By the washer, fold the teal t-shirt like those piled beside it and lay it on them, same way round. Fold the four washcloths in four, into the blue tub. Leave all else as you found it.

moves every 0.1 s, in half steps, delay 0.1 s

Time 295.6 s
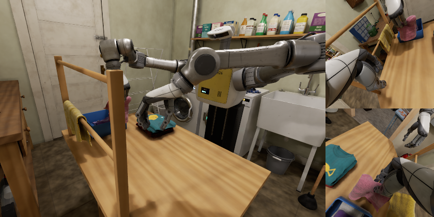C520 R451557427481596520565527429009t516533635i526557637m506559637r489552632e459516516 L497556361492600501599508485034t514475634i525424635m506424636r488423631e613499368

R461492535500504498500t502522494
R465496531t503522493m500490496
R469496527498502500500t503523493
R482498518t503523493
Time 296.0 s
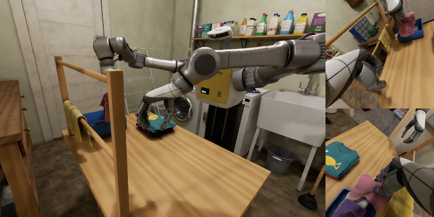C520 R443556434483596520564526428009t516533635i526557637m507559637r489553632e458516522 L497556361492600501599508485034t514475634i525424635m506424636r488423631e613499368

R494498508t503523493i496485494m499489495
Rt503523493
Rt503523493
Rt503523493
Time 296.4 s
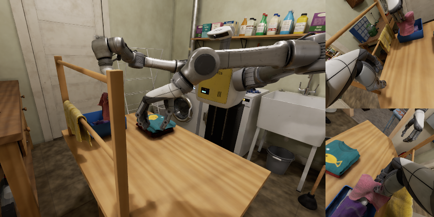C520 R441556436483597519564526428009t516533635i525557637m507559638r489552632e457516524 L497556361492600501599508485034t514475634i525424635m506424636r488423631e613499368

Rt503523493
R502498500t503523493
R504498498t503523493
Rt503523493
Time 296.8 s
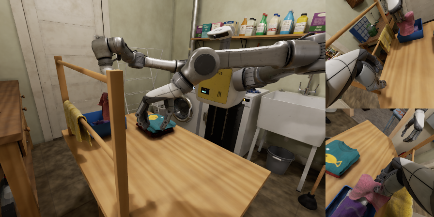C520 R441556435483597519564526428009t516533635i525557637m507559638r489552632e457516523 L497556362492600501599508485034t514475634i525424635m506424636r488423631e612499368

Rt503523493
Rt503523493
Rt503523493
Rt503523493
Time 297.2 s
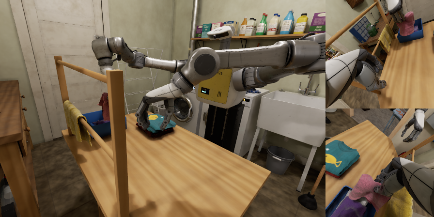C520 R441556435483597519564526428009t516533635i525557637m507559638r489552632e457516523 L497556362492600501599508485034t514475634i525424635m506424636r488423631e612499368

Rt503523493
Rt503523493
Rt503523493
Rt503523493
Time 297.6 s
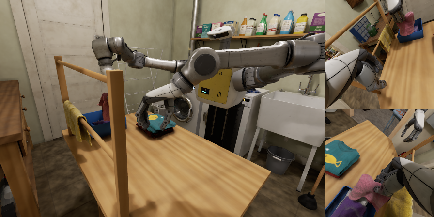C520 R441556435483597519564526428009t516533635i525557637m507559638r489552632e457516523 L497556361492600501599508485034t514475634i525424635m506424636r488423631e612499368

Rt503523493
Rt503523493
Rt503523493
Rt503523493
Rt503523493
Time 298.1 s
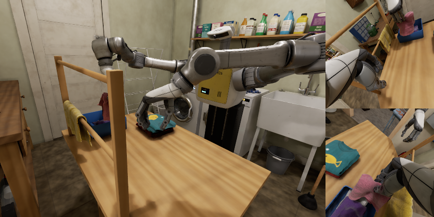C520 R441556435483597519564526428009t516533635i525557637m507559638r489552632e457516523 L497556361492600501599508485034t514475634i525424635m506424636r488423631e612499368

Rt503523493
R496496508t503523493
R486494516t503523493
R478494522t503523493
R475494523498500498500t503523493
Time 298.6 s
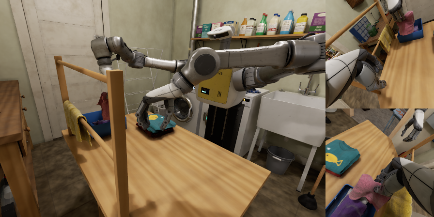C520 R439555437483597519564526428009t516533635i525557637m507559638r489552632e457516525 L497556361492600501599508485034t514475634i525424635m506424636r488423631e612499368

R473494525t503523493
R471494525t503523493
R471494527t503523493e500496506
R469494529t503523493e500494506
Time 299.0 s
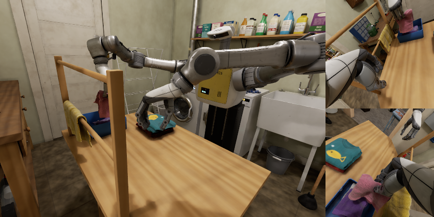C520 R432555443484597519564525428009t516533635i525557637m507559638r489552632e456516528 L497556361492600501599508485034t514475634i525424635m506424636r488423631e613499368

R467494531498502500500t503523493e498496506
R467496533t503523493
R465496535t503523493
R465496535500500498500t503523493
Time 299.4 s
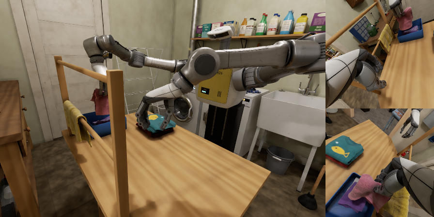C520 R425554449484597518564524427009t516533635i525557637m507559638r489552632e456515531 L497556362492600501599508485034t514475634i525424635m506424636r488423631e613499368

R465498537t503523493
R467500539498500500500t503523493
R465502543t503523493
R461508547t503523493
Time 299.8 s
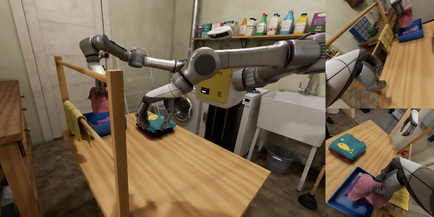C520 R417555458485597517564522427009t516533635i525557637m507559638r489552632e455516535 L497556362492600501599508485034t514475634i525424635m506424636r488423631e613499368

R461518547500500498500t503523493
R465528543t503523493
R471534535t503523493
R479540528498500500500t503523493e496516502
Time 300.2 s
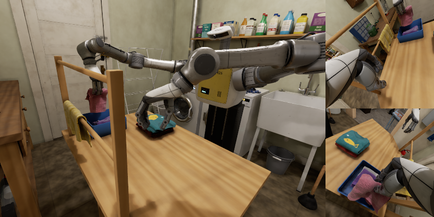C520 R410559466486598516565521427009t516533635i525557637m507559638r489552632e455518537 L497556362492600501599508485034t514475634i525424635m506424636r488423631e613499368

R488548518t503523493e500520504
R494556512t503523493
R504560500498502500500t503523493
R514556488496502498500t503523493
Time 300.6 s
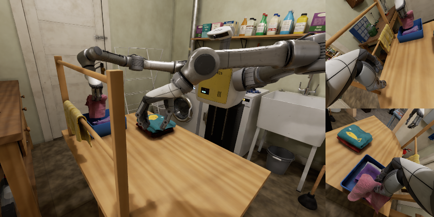C520 R407571469487598516565521427009t516533635i525557637m507559638r489552632e454523540 L497556362492600501599508485034t514475634i525424635m506424636r488423631e612499368

R522552480494500496500t503523493
R527548477494500496500t503523493
R529544475494500496500t503523493
R529542473494500494500t503523493
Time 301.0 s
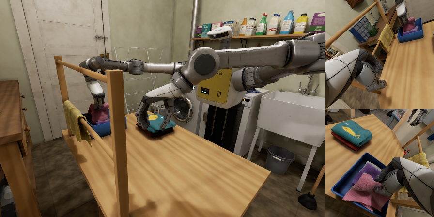C520 R412584464490599512565516426009t516533635i525557637m507559638r489552632e454531541 L497556362492600501599508485034t514475634i525424635m506424636r488423631e612499368

R529540473492500492500t503523493e502528482
R527540475490500492500t503523493e502528484
R522532478488500492500t503523493e502524488
R518526484486500490500t503522493
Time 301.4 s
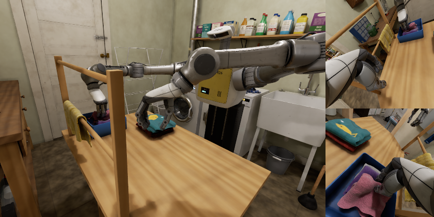C520 R416591458495600506566508425009t516534635i525557637m507559638r489553632e454535539 L497556362492600501599508485034t514475634i525424635m506424636r488423631e612498368

R512516490486500488500t503522493
R508510494486500488500t503522493
R508506496486500488500t503522493
R506502498486500490500t503522493
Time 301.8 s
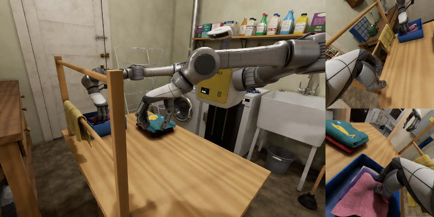C520 R419595456503600497566495425008t516534635i525557637m507559638r489553632e455540539 L497556362492600501599508485034t514475634i525424635m506424636r488423631e612499368

R506502498488500490500t503522493
R506502498490500490500t502522493
R506500498490500492500t502522493
R506500498490500492500t502522493
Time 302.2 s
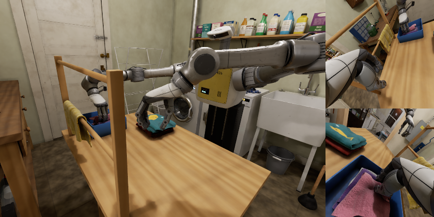C520 R420596454511599488565483426008t516534635i525557637m507559638r489553632e455543539 L497556362492600501599508485034t514475634i525424635m506424636r488423631e612499368

R504500500490500492500t502522493
R504500500492500492500t502522493
Rt502522493
R502498500498500498500t502522493
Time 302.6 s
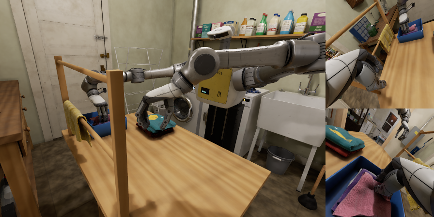C520 R420596454516597483564477427008t516534635i525557637m507559638r489553632e455545539 L497556362492600501599508485034t514475634i525424635m506424636r488423631e612499368

Rt502522493
Rt502522493
Rt502522493
Rt502522493
Rt502522493
Rt502522493
Rt502522493
Rt502522493
R504498502t502520494i498487495m499492495r500501499
R504498502496500498500t501510497i500498499m500500497r500508500
R504496502t500500499i500510500m500510498r500515500
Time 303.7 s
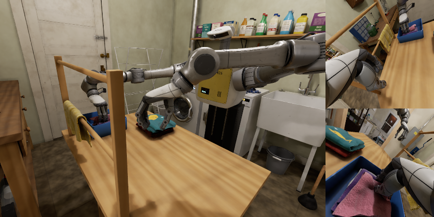C520 R420596454516597482564476427008t516534635i525557637m507559638r489553632e455545539 L497556362492600501599508485034t514475634i525424635m506424636r488423631e612499368

R504496500496500496500t499496499i499514500m500511498r500519501
R504494500t499494499i499516499m500511498r500511499
R504494500496500498500i499508498r500506499
R504490500496500496500t499496500i500501499m500502500r500501499
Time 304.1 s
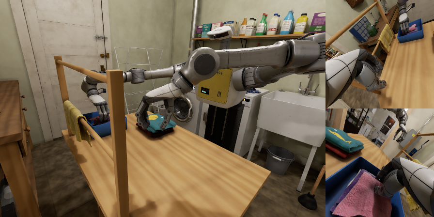C520 R420595454518596480564473428026t515531634i525573636m507571635r489571632e455546539 L497556362492600501599508485034t514475634i525424635m506424636r488423631e612499368

R504490500494500494500
R506490498492500494500
R506490498492500494500i500499500
R506484498494500494500
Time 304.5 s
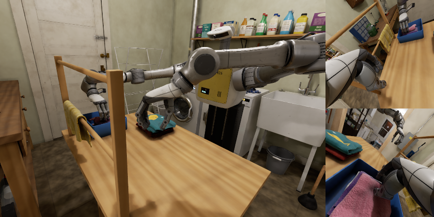C520 R421593453522594475563467429029t515527634i525572636m507572635r489572631e456546539 L497556362492600501599508485034t514475634i525424635m506424636r488423631e612499368

R506478498494500496500t500501501
R506470498496500498500
R504462500t500502500
R504454500500502500500e496474496
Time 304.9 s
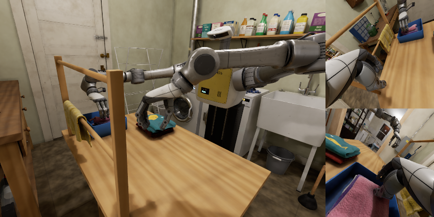C520 R421588452525593472562463431028t515528635i525572636m507572635r489572631e455545539 L497556362492600501599508485034t514475634i525424635m506424636r488423631e612499368

R504450500502504500500t500502499
R506446502504508502500t500501500
R508446504506514504500
R510444508506520506500
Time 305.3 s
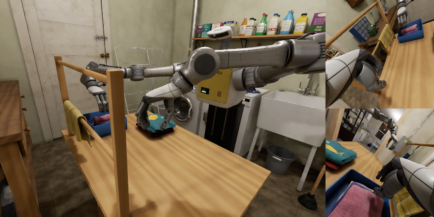C520 R422579452523593473560464428026t515530634i525572636m507572635r489572631e455540542 L497556362492600501599508485034t514475634i525424635m506424636r488423631e612499368

R512442510508520506500
R514438512508520506500
R514436512508520506500e499458538
R512450510504516504500e501462528
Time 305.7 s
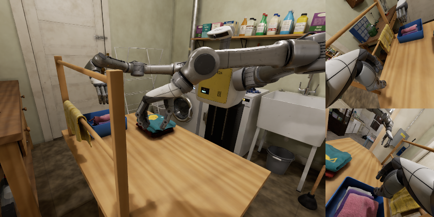C520 R423567454515596476550471418026t515530634i525572636m507572635r489572631e454533553 L497556362492600501599508485034t514475634i525424635m506424636r488423631e612499368

R508474506e498486508
Re498500494
hold
hold
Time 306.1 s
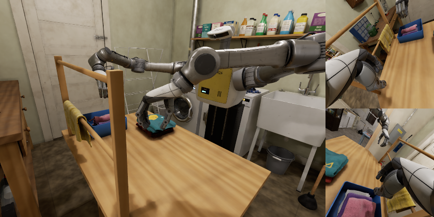C520 R424561456512597477544474414026t515530634i525572636m507572635r489572631e455528558 L497556362492600501599508485034t514475634i525424635m506424636r488423631e612499368

hold
hold
R502496502500504500500t500498500i500501500m500501500r500502500 L500498508500496500500t500501500i500499500m500499500r500499500
R500494502500510500500t499495500i500505500m500505500r500505500 L496498512500490502500t499505500i500495500m500495500r500495500
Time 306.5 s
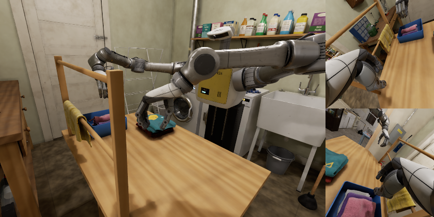C520 R424561456512596477544474414026t515530634i525572636m507572635r489572631e455528558 L497556362492600501599508485034t514475634i525424635m506424636r488423631e612499368

R502492502498514500500t499492500i500508500m500508501r500508500 L496498516500488502500i500494500r500495500
R502490502498514500500t499492500i500508500m500508501r500508500 L496496520500486500500t499504500m500496500
R502490502498514500500m500505500 L494496520498486500500e486480508
R500490502496516500500 L490496522498484500500e484482508
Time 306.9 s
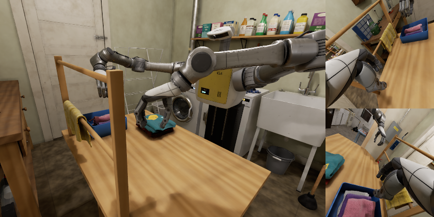C520 R424560456510596475537473411041t514522634i525579636m507579636r489580631e455527562 L495556365492600501599508493044t514479634i525419635m506419636r488419631e612496369

R500490502496518500500i500501500 L489498524500482502500e484484508
R500490500498520500500 L487498524500482502500e482486510
R500490500498520500500 L487496526500482502500
R498490500496520500500 L485498526500480502500
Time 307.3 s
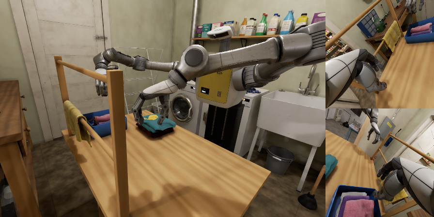C520 R423558456506596472523471407045t514520634i525581636m507581635r489582631e457525568 L492555370491600499599509508045t514480634i525418635m507418636r488418631e609491371

R500490500496522500500 L481498528500478502500
R498490500496524500500 L479498530500478500500
R498490498496524500500 L479496532500478500500
R498492498496524500500 L477496532500478502500
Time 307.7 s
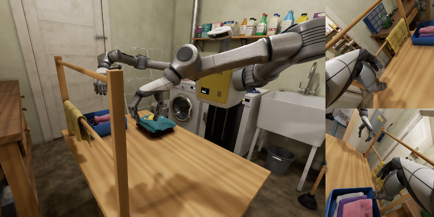C520 R422556456502595469507469405045t513520634i525582636m507581635r489582631e458522573 L488555376491600497597509523045t514480634i525418635m507418636r488418631e604490373

R498492498496524500500 L475498531500476504500
R498492498496526500500 L473500533498476504500e456500513
R498494496494526502500 L471500535494482510500e458506511
R496496496490524504500 L471500535490488516500
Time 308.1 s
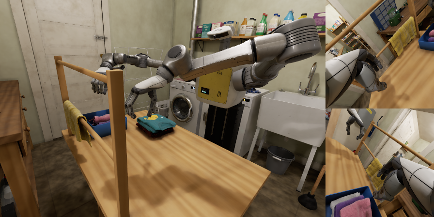C520 R420555455496594466489466407045t513520634i525582636m507581635r489582631e460519576 L481555383489599494591512540045t514480634i525418635m507418636r488418631e596491375

R498498496488522506500 L467502537488488520500
R498498496486522506500 L461500537488488522500
R496498496486522506500 L457500537490490522500
R496498494486522506500 L455500537490490520500e448530515
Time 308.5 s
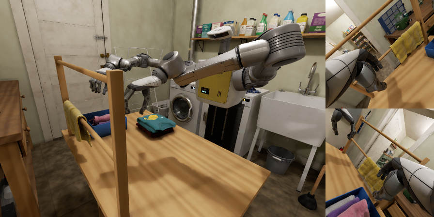C520 R419555454488591461477459412045t513520634i525582636m507581635r489582631e461520579 L474555389478596486585526545045t514480634i525418635m507418636r488418631e590495376

R496498492484522508500 L455500535488490520500e442528521
R494498492484522508500 L455502533488490522500e441532523
R492500490486522508500 L457502529488488522500
R492500490486522506500 L461502523490490518500
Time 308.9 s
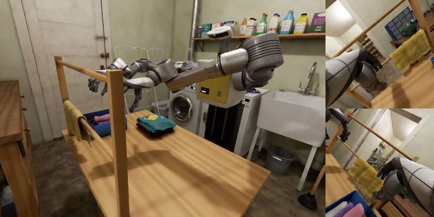C520 R417554452477586454465448422046t513520634i525582636m507581635r489582631e460531581 L463555397465590476576543548045t514480634i525418635m507418636r488418631e578501380

R496498494490514504500 L476500513494494512500
hold
L504496500
hold
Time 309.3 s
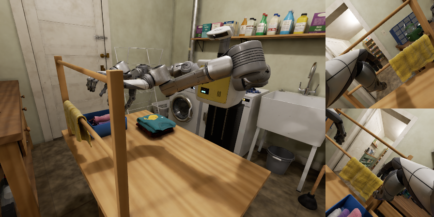C520 R415554451470582451459442429046t513520634i525582636m507581635r489582631e460541579 L457555400459586469570552550045t514480634i525418635m507418636r488418631e572505383

hold
hold
R500498500 L504498498
L506498496
